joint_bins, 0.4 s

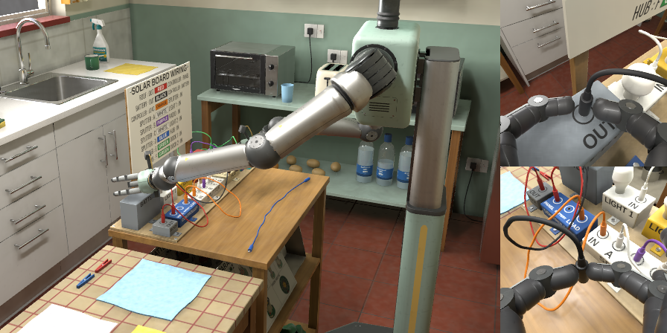R joints 1 17 -19 107 -35 -33 114, 557 -21 145, 62 60 -50, 69 -72 0, 6, tips 0 -13 128, 23 77 145, 0 10 132, -23 77 146. L joints 49 25 -49 43 -32 16 120, 798 164 130, 64 -64 -42, -72 -69 -6, 15, tips 0 17 128, 23 -95 135, 0 -16 131, -23 -94 136. Torso joints 853. Base. Camera -57 1860 947, 25 -89 -37, -96 -28 1

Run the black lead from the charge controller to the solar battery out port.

128 128 128 128 128 128 128 0 128 128 128 128 128 128 128 128 128 128 128 128 126 127 131 128 132 134 126 30 128 127 129 128 127 127 128 128 128 128 126 126 128 128 128 128
